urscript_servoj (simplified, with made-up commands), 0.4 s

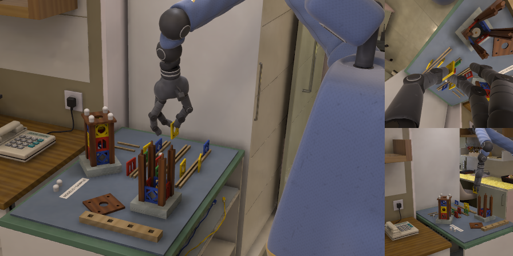R joints 125 26 -119 118 -77 17 117, 676 -147 259, 7 -20 -98, 55 83 -13, 22, tips 0 -12 176, 15 57 178, -15 8 177. Torso joints 649. Base. Camera -287 1128 930, 52 -75 -39, -81 -58 4
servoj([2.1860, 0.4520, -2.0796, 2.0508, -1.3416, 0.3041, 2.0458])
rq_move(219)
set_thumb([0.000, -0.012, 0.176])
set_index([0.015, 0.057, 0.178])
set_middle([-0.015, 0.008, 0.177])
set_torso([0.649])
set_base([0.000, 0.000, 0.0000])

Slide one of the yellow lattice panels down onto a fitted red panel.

servoj([2.2507, 0.2776, -2.0699, 1.9146, -1.3186, 0.4455, 2.0637])
rq_move(243)
set_thumb([0.000, -0.009, 0.175])
set_middle([-0.015, 0.004, 0.175])
set_torso([0.650])
set_base([0.000, 0.000, -0.0005])
